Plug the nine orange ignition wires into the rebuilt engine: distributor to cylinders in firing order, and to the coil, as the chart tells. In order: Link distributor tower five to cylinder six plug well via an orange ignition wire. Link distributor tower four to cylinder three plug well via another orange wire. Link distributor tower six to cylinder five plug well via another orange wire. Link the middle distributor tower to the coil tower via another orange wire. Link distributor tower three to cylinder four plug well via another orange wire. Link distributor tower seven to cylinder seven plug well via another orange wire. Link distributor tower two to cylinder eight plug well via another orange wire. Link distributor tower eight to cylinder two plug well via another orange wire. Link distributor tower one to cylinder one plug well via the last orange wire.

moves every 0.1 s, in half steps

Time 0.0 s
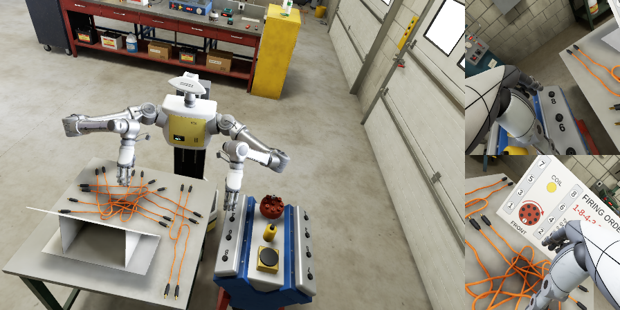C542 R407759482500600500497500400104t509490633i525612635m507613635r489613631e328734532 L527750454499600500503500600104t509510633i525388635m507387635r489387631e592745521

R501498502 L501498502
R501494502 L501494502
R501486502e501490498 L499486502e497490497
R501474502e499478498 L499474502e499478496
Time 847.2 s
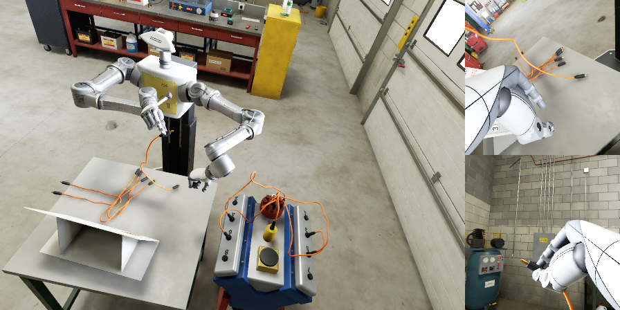C542 R454672461556550434480431431000t517540633i518560635m507548568r489547560e348688536 L493744459504600502595497469015t515472634i517428635m507453580r489456571e547690526

Rt504533484
Rt504533484
Rt504533484
Rt504533484
Rt504533484
Rt504533484
Rt504533484
Rt504533484
Rt504533484
Rt504533484
Rt504533484
Rt504533484
Rt504533484
Rt504533484
Rt504533484
Rt504533484
Rt504533484
Rt504533484
Rt504533484
Rt504533484
Rt504533484
Rt504533484
Rt504533484
Rt504533484
Rt504533484
Rt504533484
Rt504533484
Rt504533484
Rt504533484
Rt504533484
Rt504533484
Rt504533484
Rt504533484
Rt504533484
Rt504533484
Rt504533484
Rt504533484
Rt504533484
Rt504533484
Rt504533484
Rt504533484
Rt504533484
Rt504533484
Rt504533484
Rt504533484
Rt504533484
Rt504533484
Rt504533484
Rt504533484
Rt504533484
Rt504533484
Rt504533484
Rt504533484
Rt504533484
Rt504533484
Rt504533484
Rt504533484
Rt504533484
R500498506t504533484 L498498507
R503498512t504533484 L489504515
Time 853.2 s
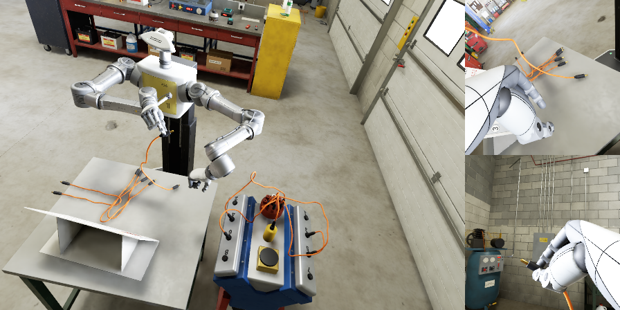C542 R454672461556550434480431431000t517540633i518560635m507548568r489547560e348688536 L492744459504600502595497469015t515472634i517428635m507453580r489456571e547690526

R505500519t504533484 L476510527
R508502529t504533484e502500499 L460518544502500499500
R509504535t504533484e502500499 L447524557
R508504531t504533484e504500499 L441528567504500499500
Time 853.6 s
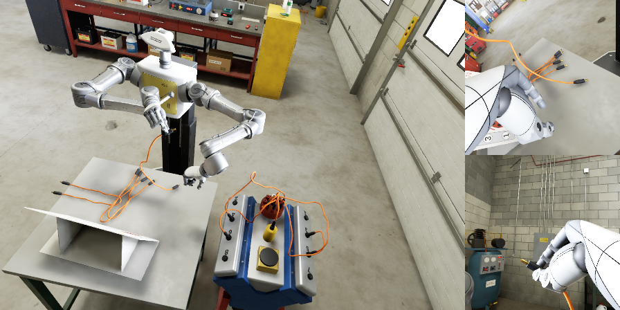C542 R455673465556550434480431431000t517540633i518560635m507548568r489547560e348687536 L485748466505600503595496469015t515472634i517428635m507453580r489456571e549690528

R506502521t504533484 L438532570
Rt504533484 L436532570504500501500
Rt504533484 L436532570e497508495
Rt504533484 L437534568504502501500e494506493
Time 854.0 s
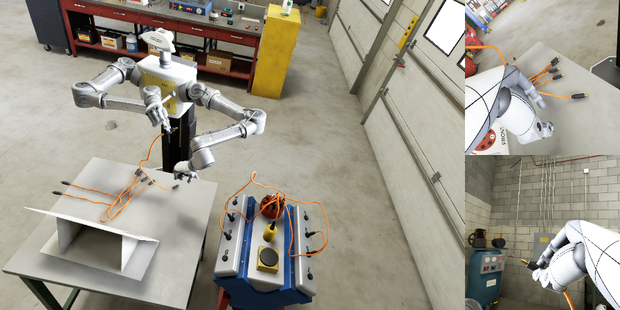C542 R456673468556550434480431431000t517540633i518560635m507548568r489547560e349687535 L472755480506600506595496468015t515472634i517428635m507453580r489456571e550691529

Rt504533484 L440538565e491516488
Rt504533484 L445548560502500501500
R499496504t504533484 L453558551502500501500
Rt504533484 L464568543504500499500
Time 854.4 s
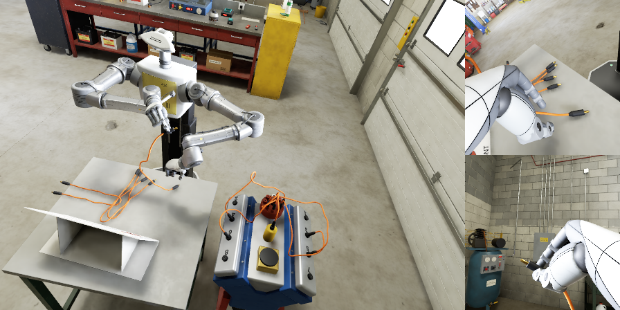C542 R456673468556550434480431431000t517540633i518560635m507548568r489547560e349687535 L461763491506600507595497468015t515472634i517428635m507453580r489456571e548695527

Rt504533484 L471568532
Rt504533484 L479552522
Rt504533484 L488532516501500502500
Rt504533484 L494514510
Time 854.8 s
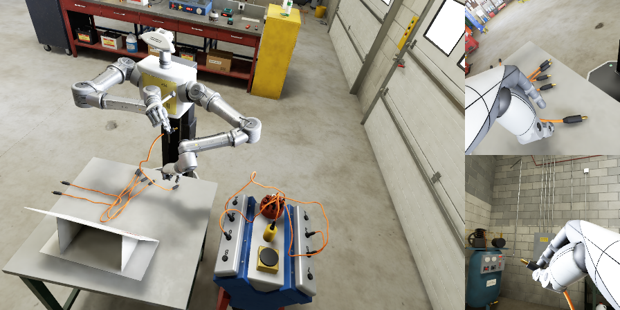C542 R456673468556550434480431431000t517540633i518560635m507548568r489547560e349687535 L456777496506599510595497468015t515472634i517428635m507453580r489456571e546702524

Rt504533484
Rt504533484
Rt504533484 L499496502
Rt504533484
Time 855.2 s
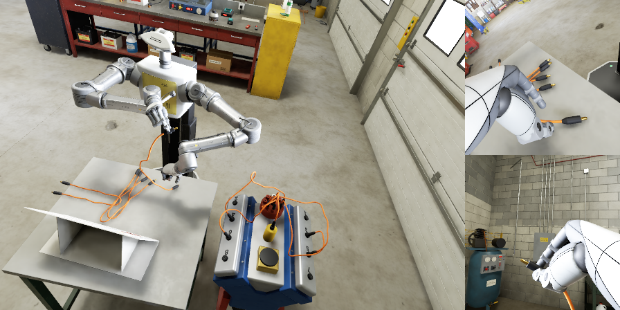C542 R456673468556550434480431431000t517540633i518560635m507548568r489547560e349687535 L456777497506599510595497468015t515472634i517428635m507453580r489456571e547702524

Rt504533484
Rt504533484
Rt504533484 L497498503
Rt504533484
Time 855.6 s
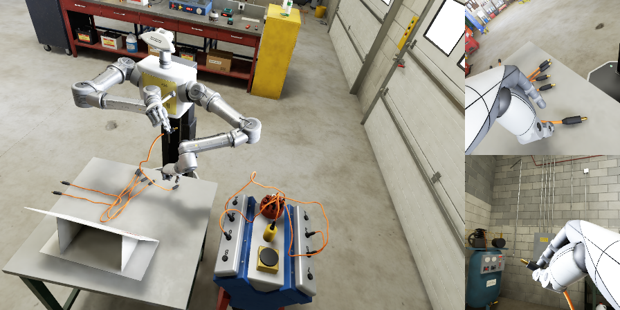C542 R456673468556550434480431431000t517540633i518560635m507548568r489547560e349687535 L456777497506599510595497468015t515472634i517428635m507453580r489456571e546702524

R497498503t504533484
Rt504533484
Rt504533484
Rt504533484
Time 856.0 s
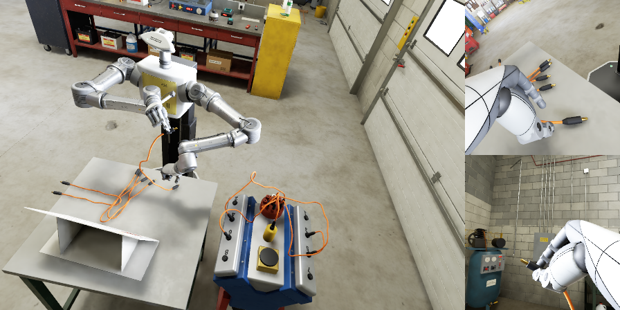C542 R456673468556550434480431431000t517540633i518560635m507548568r489547560e348687535 L456777497506599510595497468015t515472634i517428635m507453580r489456571e546702524

Rt504533484
Rt504533484
Rt504533484
Rt504533484
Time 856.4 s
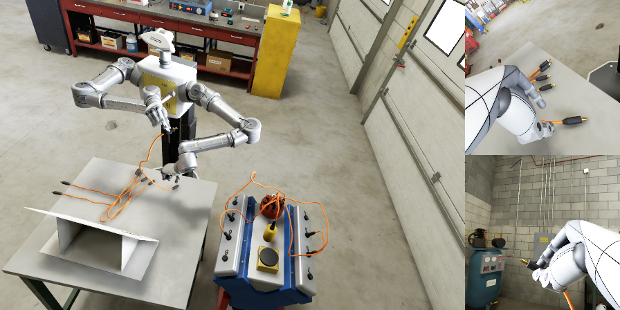C542 R456673468556550434480431431000t517540633i518560635m507548568r489547560e348687535 L456777497506599510595497468015t515472634i517428635m507453580r489456571e546702524

Rt504533484
Rt504533484
Rt504533484
Rt504533484i506468483
Rt504533484 L499498502499502498500
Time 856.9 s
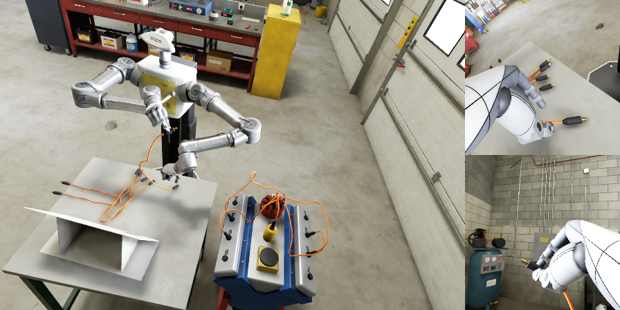C542 R456673468556550434480431431000t517540633i518560635m507548568r489547560e348687535 L456777497506599510595497468015t515472634i517428635m507453580r489456571e546702524

Rt504533484 L500506506503504497500
Rt504532484 L501518510507508496500
Rt504532484 L503536518514514492500
Rt504532484 L504548522518518489500
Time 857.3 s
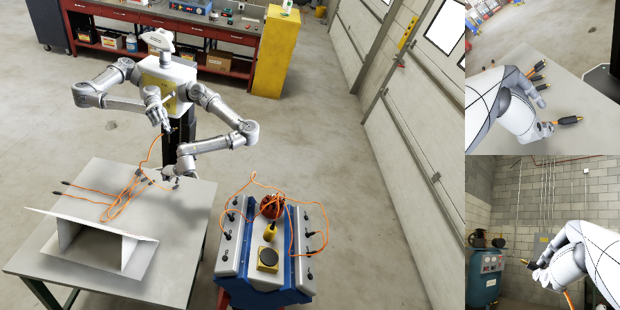C542 R456673468556550434480431431000t517540633i518560635m507548568r489547560e348687535 L456781499510598515592497462015t515472634i517428635m507453580r489456571e544706522

Rt504532484 L504556524520520489500e459540469
Rt504532484 L504556524520520489500
Rt504532484 L503550520514514492500
Rt504532484 L502544514509508496500
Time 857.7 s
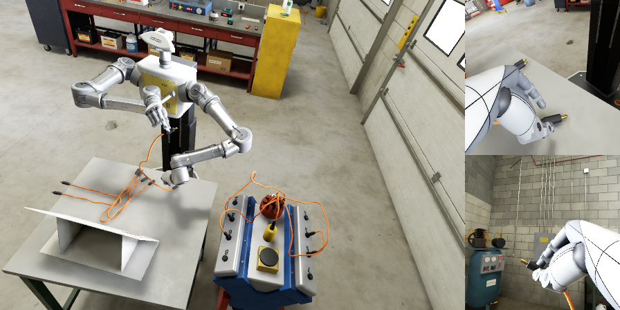C542 R456673467556550434480431431000t517540633i518560635m507548568r489547560e349687535 L457792503518595525587497451015t515472634i517428635m507453580r489456571e537714517

Rt504532484 L502534506503504497500
Rt504532484 L499526502
Rt504532484 L498516501
Rt504532484
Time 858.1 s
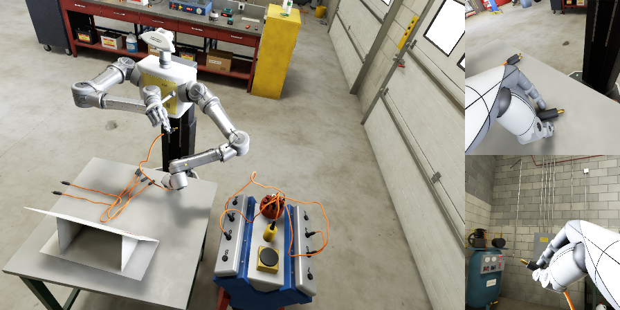C542 R456673468556550434480431431000t517540633i518560635m507548568r489547560e349687535 L458799504520594528585497448015t515472634i517428635m507453580r489456571e535718516

Rt504532484 L499500502
Rt504532484
Rt504532484
Rt504532484
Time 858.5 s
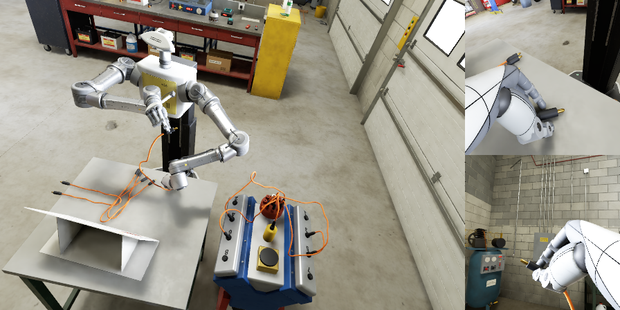C542 R456673468556550434480431431000t517540633i518560635m507548568r489547560e349687535 L458800503520594527585497448015t515472634i517428635m507453580r489456571e535718516

Rt504532484
Rt504532484 Lt500499500i500501500
Rt504532484 L499498502t501496500i500503500
Rt504532484
Rt504532484 Li500503500
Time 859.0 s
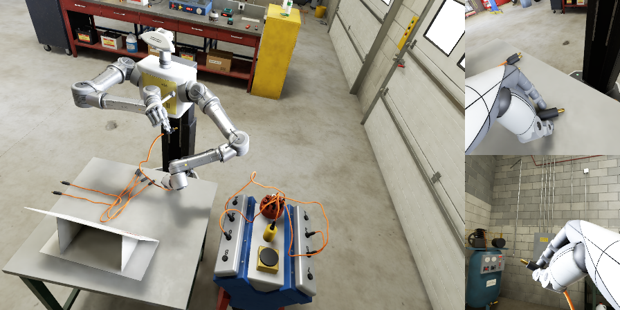C542 R456673468556550434480431431000t517540633i518560635m507548568r489547560e349687535 L458800503520594527585497448011t515469634i517430635m507453580r489456571e535718516

Rt504532484 Lt500497500i500503500
Rt504532484 Li500503500
Rt504532484 Lt500497500i500503500
Rt504532484 Lt500497500i500504500
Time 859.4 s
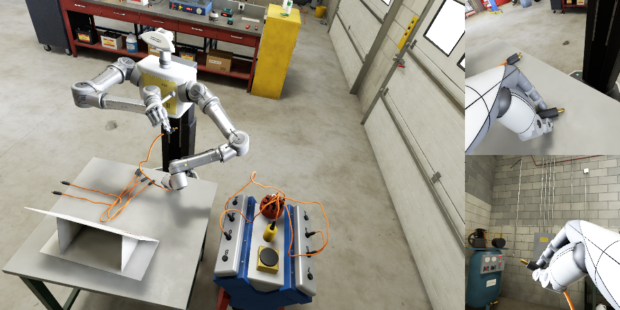C542 R456673468556550434480431431000t517540633i518560635m507548568r489547560e349687535 L458800503520594527585497448006t516465634i517434635m507453580r489456571e535718516

Rt504532484
Rt504532484 Lt500497500i500504500
Rt504532484 Lt500493498i501508498r500500499
Rt504532484 Lt502479493i504520492m500500497r500500497
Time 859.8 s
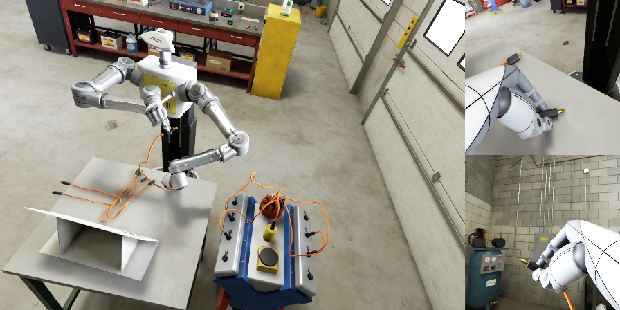C542 R456673468556550434480431431000t517540633i518560635m507548568r489547560e349687535 L458800503520594527585497448003t516464634i517436635m507453580r489456571e535718516

Rt504532484 Lt503468485i506531484
Rt504532484 Lt504467484i506531483m500500496r500500497
Rt504532484 Lt503467485i505532483m500500497r500500497
Rt505532484 Lt503470486m500500497r500500497
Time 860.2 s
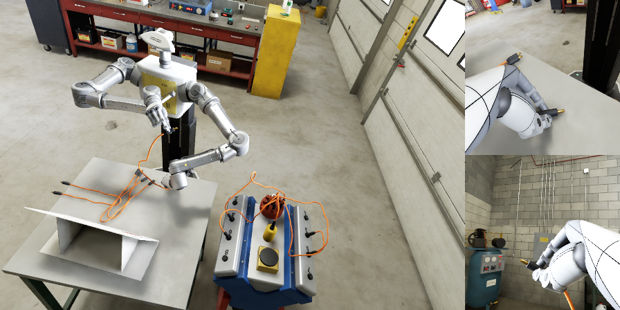C542 R456673468556550434480431431000t517540633i518560635m507548568r489547560e349687535 L458800503520594527585497448000t517460632i518439634m507453576r489456567e535718516

Rt505532484 Lt503470486m500500497r500500497
Rt505532484 Lt503470486m500500497r500499497
Rt505532484 Lt503470486m500500497r500499497
Rt505532484 Lt503470486m500500497r500499497
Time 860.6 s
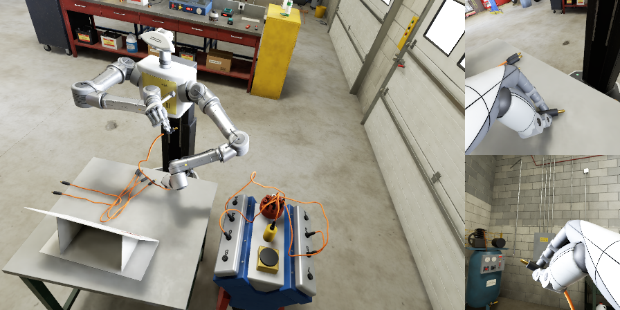C542 R456673468556550434480431431000t517540633i518560635m507548568r489547560e349687535 L458800503520594527585497448000t517460633i518439634m507453572r489455563e535718516

Rt505532484 Lt503470486m500500497
Rt505532484 L499498502t503470486m500500497r500499498
Rt505532484 L499496502t503470486m500499498
Rt505532484 L499492502t503470486m500499498r500498499
